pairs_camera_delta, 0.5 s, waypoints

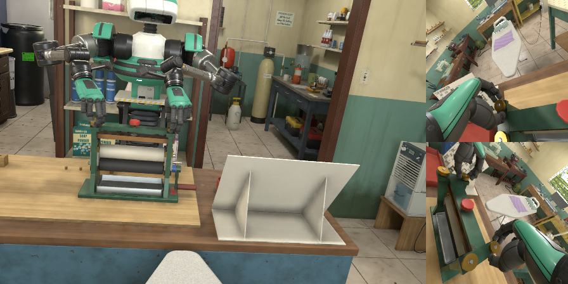R -387 -67 1187, -14 94 30, 69 31 -65, 30, tips 15 24 124, 23 69 125, 7 69 125, -10 40 66, -21 39 59. L -138 -48 1225, -13 94 30, -42 -33 85, 29, tips 15 -25 124, 24 -69 125, 7 -69 125, -10 -40 66, -22 -39 59. Base. Camera 630, 12 -94 -31

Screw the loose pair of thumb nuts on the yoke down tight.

R: position x=+1 y=+1 z=+0 rotation rx=+4.6 ry=-34.5 rz=-11.7 grip=-15 thumb thumb_x=+0 thumb_y=+11 thumb_z=-2 index index_x=+0 index_y=-7 index_z=-1 middle middle_x=-1 middle_y=-8 middle_z=-2 ring ring_x=+0 ring_y=+0 ring_z=-2 little little_x=+1 little_y=+0 little_z=+0 | L: position x=+0 y=+1 z=+0 rotation rx=+5.2 ry=-34.4 rz=-11.8 grip=-22 thumb thumb_x=+0 thumb_y=-12 thumb_z=-3 index index_x=-1 index_y=+7 index_z=-1 middle middle_x=+0 middle_y=+8 middle_z=-2 ring ring_x=+0 ring_y=+0 ring_z=-2 little little_x=+1 little_y=+0 little_z=-2 | base forward=+0 left=+0 turn_left=+0.0
